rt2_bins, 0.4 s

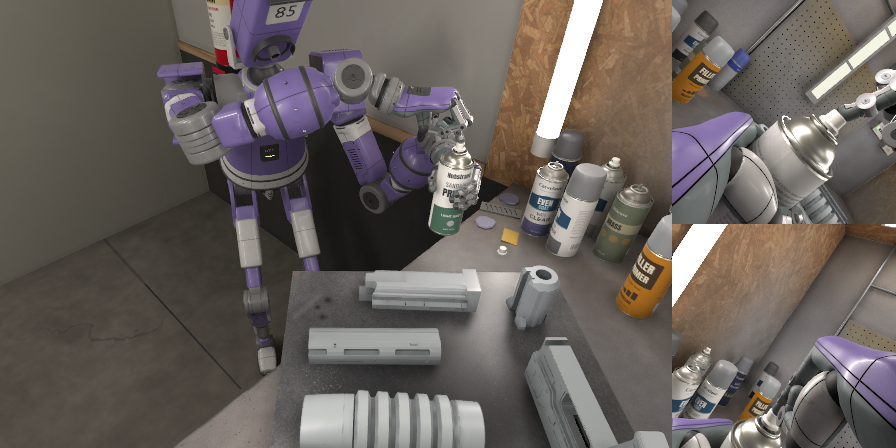R 503 307 300, 26 53 -81, 40 70 59, 0, tips 21 44 80, 18 47 124, 6 44 74, -10 40 67. L 529 288 202, 68 -72 -10, -73 -69 0, 30, tips 14 -17 122, 19 -66 123, 3 -60 124, -13 -68 121. Camera 1178 -107 689, -76 20 -61, 26 97 -1

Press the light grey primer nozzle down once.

0 128 127 110 128 128 128 255 128 128 128 127 130 129 128 128 128 128 128 128 128 128 128 128 128 128 216 128 127 127 128 128 128 128 127 130 128 126 129
